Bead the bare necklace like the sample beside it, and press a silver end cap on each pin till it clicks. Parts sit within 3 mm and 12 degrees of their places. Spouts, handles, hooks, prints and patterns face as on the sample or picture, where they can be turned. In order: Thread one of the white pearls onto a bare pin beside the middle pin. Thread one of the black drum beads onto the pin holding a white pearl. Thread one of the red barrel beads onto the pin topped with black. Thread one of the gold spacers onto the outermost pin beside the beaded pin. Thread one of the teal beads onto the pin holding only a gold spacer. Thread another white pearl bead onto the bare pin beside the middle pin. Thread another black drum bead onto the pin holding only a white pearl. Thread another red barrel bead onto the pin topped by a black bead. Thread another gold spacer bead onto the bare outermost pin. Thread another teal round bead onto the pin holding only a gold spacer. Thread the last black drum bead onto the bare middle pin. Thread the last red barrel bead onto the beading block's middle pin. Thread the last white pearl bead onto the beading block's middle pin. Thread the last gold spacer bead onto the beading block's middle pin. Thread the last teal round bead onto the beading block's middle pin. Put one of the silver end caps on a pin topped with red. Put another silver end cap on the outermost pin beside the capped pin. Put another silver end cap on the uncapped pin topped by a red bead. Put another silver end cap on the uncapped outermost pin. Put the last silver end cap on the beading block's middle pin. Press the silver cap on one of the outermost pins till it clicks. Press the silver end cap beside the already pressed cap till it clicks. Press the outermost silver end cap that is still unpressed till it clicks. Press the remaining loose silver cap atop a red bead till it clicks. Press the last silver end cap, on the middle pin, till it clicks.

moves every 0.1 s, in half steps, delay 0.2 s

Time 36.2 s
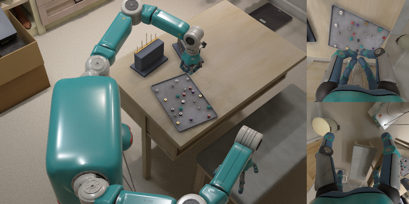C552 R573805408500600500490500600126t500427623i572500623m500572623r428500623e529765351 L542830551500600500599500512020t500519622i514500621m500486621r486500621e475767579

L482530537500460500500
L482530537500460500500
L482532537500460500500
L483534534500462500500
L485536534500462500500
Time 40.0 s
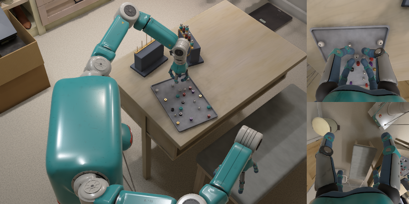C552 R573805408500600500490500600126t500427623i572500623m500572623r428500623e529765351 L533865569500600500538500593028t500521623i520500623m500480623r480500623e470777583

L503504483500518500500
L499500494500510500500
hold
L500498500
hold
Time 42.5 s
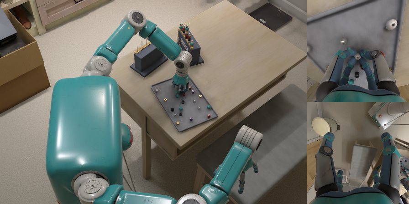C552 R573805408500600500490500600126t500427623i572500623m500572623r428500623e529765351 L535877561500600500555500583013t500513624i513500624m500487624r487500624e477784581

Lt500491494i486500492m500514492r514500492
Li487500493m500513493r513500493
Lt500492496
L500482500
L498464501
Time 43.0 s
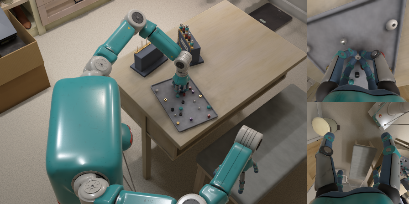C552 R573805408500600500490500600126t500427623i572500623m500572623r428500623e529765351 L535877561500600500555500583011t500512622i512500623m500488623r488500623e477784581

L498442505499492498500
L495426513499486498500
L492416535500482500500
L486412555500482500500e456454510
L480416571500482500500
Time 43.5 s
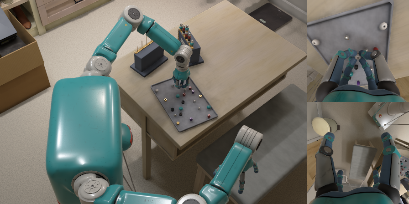C552 R573805408500600500490500600126t500427623i572500623m500572623r428500623e529765351 L535866563500600500551500586011t500512622i512500623m500488623r488500623e473779582

L472422577500482500500
L467430581500484500500
L462434584500484500500
L455438583501482502500
L451444580501482502500
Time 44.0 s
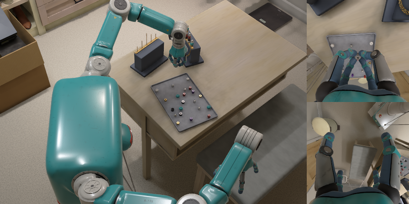C552 R573805408500600500490500600126t500427623i572500623m500572623r428500623e529765351 L529846581501600500536500593011t500512622i512500623m500488623r488500623e460769585

L445448581500482500500
L439450582500482500500
L433456578500482500500
L428462573500482500500
L430472564500482500500
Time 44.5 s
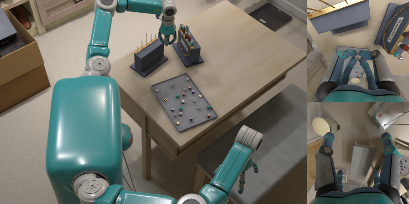C552 R573805408500600500490500600126t500427623i572500623m500572623r428500623e529765351 L514830605500600500518500598011t500512622i512500623m500488623r488500623e444764585

L436484552500484500500
L451496536501484502500
L466504522501482502500
L483508510500486500500
L491506504500490500500
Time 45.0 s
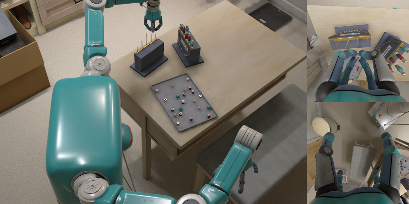C552 R573805408500600500490500600126t500427623i572500623m500572623r428500623e529765351 L498825619500600500504500600011t500512622i512500623m500488623r488500623e436762584

hold
L500498500500498500500
L500498500
hold
hold
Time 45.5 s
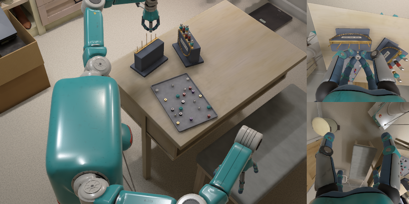C552 R573805408500600500490500600126t500427623i572500623m500572623r428500623e529765351 L496827620500600500496500600011t500512622i512500623m500488623r488500623e435762584

L501506502
L504514503
L504520503
L501522502
L497520499
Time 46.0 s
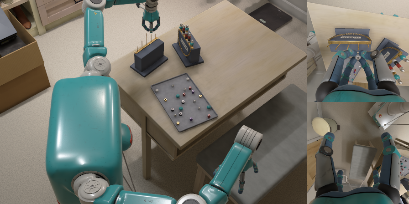C552 R573805408500600500490500600126t500427623i572500623m500572623r428500623e529765351 L497829621500600500496500600011t500512622i512500623m500488623r488500623e436762584

L499518498
L499514498
L498512501
L498516501
L499522498
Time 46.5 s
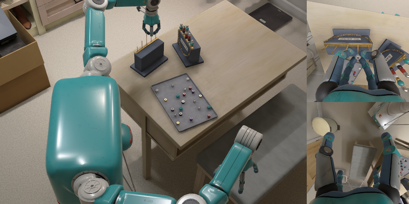C552 R573805408500600500490500600126t500427623i572500623m500572623r428500623e529765351 L497835621500600500496500600011t500512623i512500623m500488623r488500623e437763585

L499530498
L499536498
L500536500
L500532500
L499520498
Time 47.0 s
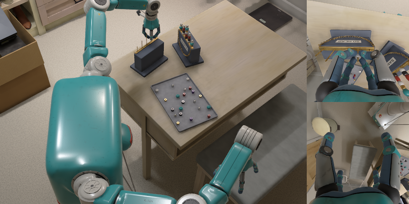C552 R573805408500600500490500600126t500427623i572500623m500572623r428500623e529765351 L497842621500600500496500600011t500512623i512500623m500488623r488500623e439764585

L499508498
L500502500
hold
hold
Lt500494497i490501495m500509495r509501495
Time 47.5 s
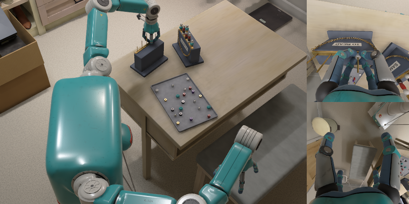C552 R573805408500600500490500600126t500427623i572500623m500572623r428500623e529765351 L497847621500600500496500600011t500512623i512500623m500488623r488500623e440766585

L499500498t500498499i497500498m500503498r503500498
Lt500501500i501500500m500499500r499500500
L499496498t500502500i502500500m500498500r498500500
L499480498t500503500i503500500m500497500r497500500
L498462501t500504500i504500500m500496500r496500500
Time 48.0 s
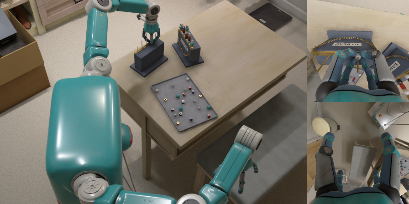C552 R573805408500600500490500600126t500427623i572500623m500572623r428500623e529765351 L497847621500600500496500600014t500514623i514500623m500487623r487500623e440766585

L498438501t500508500i508500500m500491500r491500500
L497420499
L502408486500504500500
L507404468500508500500
L515424438500510500500
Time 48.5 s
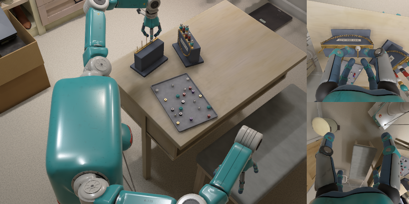C552 R573805408500600500491500600126t500427623i572500623m500572623r428500623e529765351 L497835621500600500496500600028t500522623i520500623m500480623r480500623e437763584

L523454412500510500500
L530484398500510500500
L530506393500508500500
L530520393498508501500
L529528396498510501500
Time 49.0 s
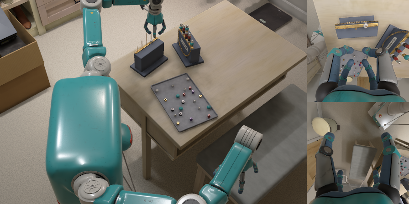C552 R573805408500600500490500600126t500427623i572500623m500572623r428500623e529765351 L502820603500600501504499600033t500523623i523500623m500477623r477500623e433760583

L528536399500510500500
L527542401500508500500
L529546401497508499500
L528548405497510499500e562516504
L527552408500510500500e569512501
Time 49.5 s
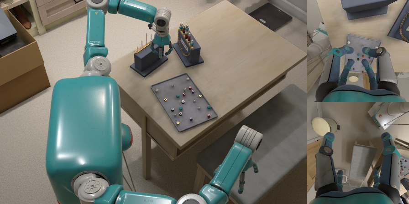C552 R573805408500600500490500600126t500427623i572500623m500572623r428500623e529765351 L511829575500600501512499599033t500523623i523500623m500477623r477500623e440762584

L526552409500510500500e576518498
L524558409500510500500e578530497
L524564414499508498500e583534490
L524570418499508498500
L522572424500510500500
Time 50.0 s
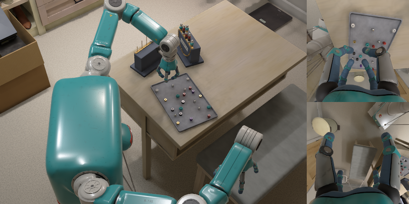C552 R573805408500600500491500600126t500427623i572500623m500572623r428500623e529765351 L518844549499600500521500598033t500523623i523500623m500477623r477500623e459768585

L518570439500510500500
L511562457500508500500
L504544476499506498500
L500526491499506498500
L499510498
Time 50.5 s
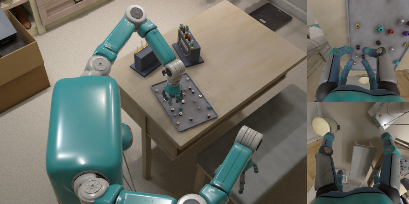C552 R574806408500600500491500600126t500427623i572500623m500572623r428500623e529765351 L524863531499600500529500596033t500523623i523500623m500477623r477500623e479779579

hold
hold
hold
L498498501
hold
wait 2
